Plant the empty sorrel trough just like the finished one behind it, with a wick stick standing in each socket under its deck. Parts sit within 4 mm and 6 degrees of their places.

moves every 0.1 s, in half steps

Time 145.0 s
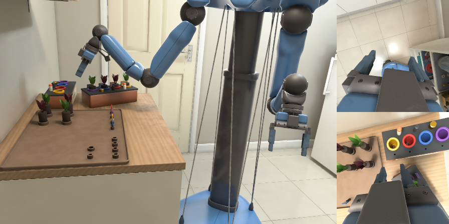C520 R396583604454588491480499598041e484582601 L606609469491593463403500525094e628593558

R580516434
R578522435
R576528436499500498500
R575534439500500496500
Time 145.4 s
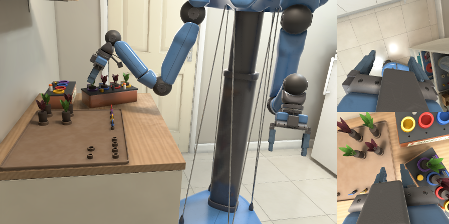C520 R413587590453588491480499598041e500589595 L606609469491593463403500525094e628593558

R575538439499498494500
R575538439499498494500
R574540440500500496500
R570542445500500496500
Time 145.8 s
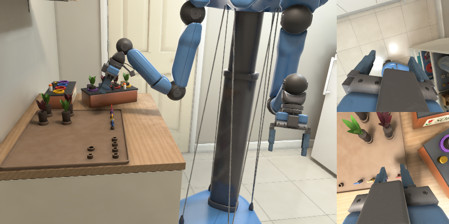C520 R428595578457590491480500598041e517593593 L606609469491593463403500525094e628593558

R560542453
R546542464
R530536475
R514528489
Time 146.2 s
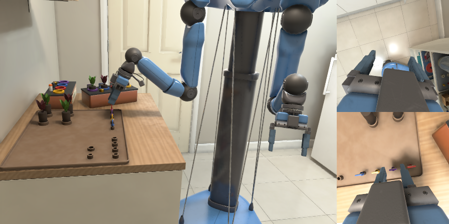C520 R441605569458590491480500598041e530593596 L606609469491593463403500525094e628593558

R505516497
hold
hold
hold
R498500501502500499500
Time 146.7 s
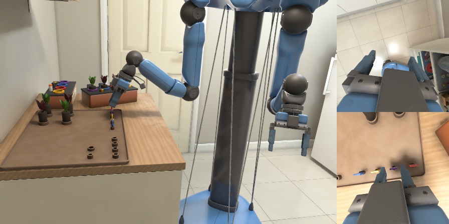C520 R441607568458590491480501598041e532593596 L606609469491593463403500525094e628593558

hold
hold
hold
R502510499
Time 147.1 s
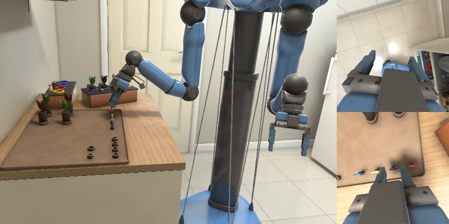C520 R441607568458591491480500598041e531593596 L606609469491593463403500525094e628593558

R501522497
R499530498
R500534500
R501530502
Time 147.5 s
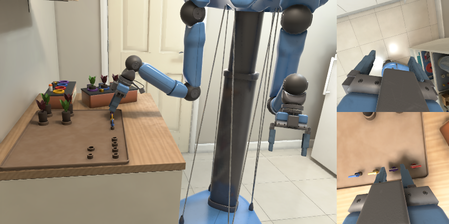C520 R441612568459591491479500598041e534593597 L606609469491593463403500525094e628593558

R500518500
R500508500
hold
hold
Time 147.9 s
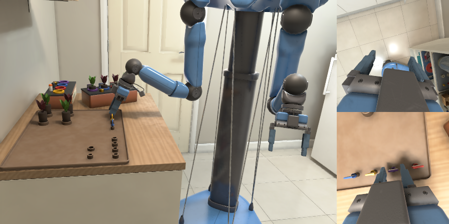C520 R441616568459591491480500598041e535593598 L606609469491593463403500525094e628593558

hold
hold
R500498500500500500482
hold
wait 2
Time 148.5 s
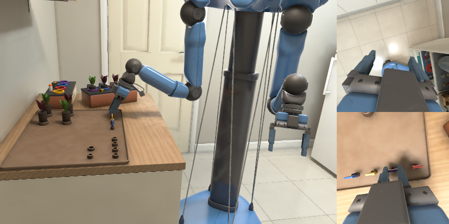C520 R441616568458591491480500598027e535593598 L606609469491593463403500525094e628593558

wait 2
R500496500
R500490500
R500484500
R500476500
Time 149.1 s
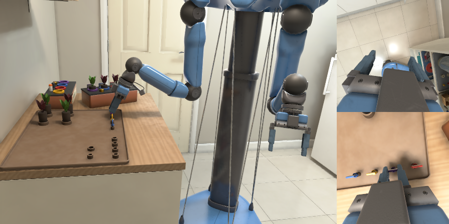C520 R441614568458591491480500598026e534593597 L606609469491593463403500525094e628593558

R490466506
R475456517
R456454531
R433458544499502498500
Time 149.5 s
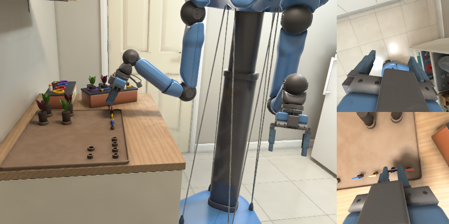C520 R436605572458590491479500598026e526593595 L606609469491593463403500525094e628593558

R419464552
R414468555
R414470558
R417470561
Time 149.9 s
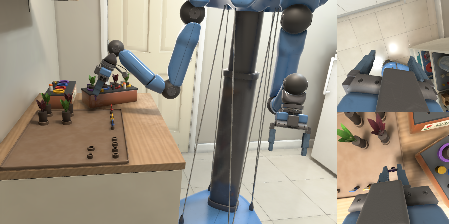C520 R417598583459591491480501598026e506591594 L606609469491593463403500525094e628593558

R418472562501500502500
R420476566
R426478572
R429480577
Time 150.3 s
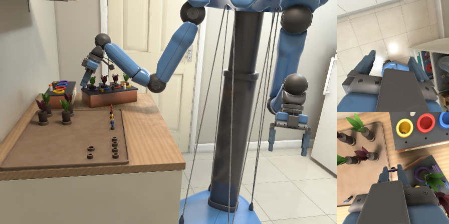C520 R400592598459591491480501598026e489585598 L606609469491593464403500525094e628593558

R434484581
R440488587
R445492591
R448494593
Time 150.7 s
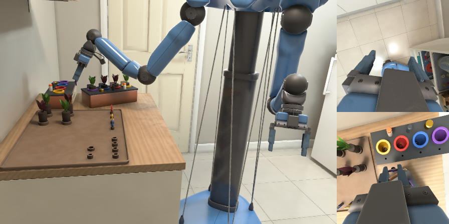C520 R386590617459591491480501598026e477577607 L606609469491593464403500525094e628593558

R454498595
R459500599
R460502598
R462504597
